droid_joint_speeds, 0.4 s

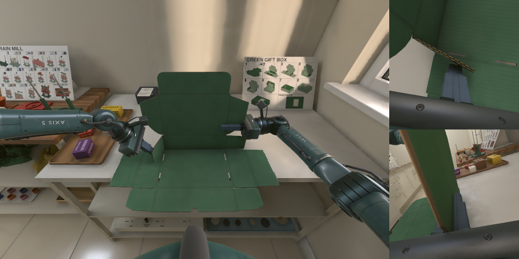R joints 52 28 -45 51 -40 79 -89, 575 -112 122, 0 100 -2, 100 0 -7, 2. L joints 100 48 -121 96 -65 38 -61, 515 165 48, 19 -49 -85, -98 0 -22, 0. Torso joints 340. Base. Head 0 39. Camera 114 0 479, 78 0 -63, 0 -100 0

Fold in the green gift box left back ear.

[0.00, 0.00, 0.00, 0.01, 0.00, -0.01, 0.01, 1.00, 0.20, -0.71, -0.16, 0.37, -1.88, 0.28, 2.26, 1.00, -0.002, 0.000, 0.000, 0.000, 0.00, 0.00]
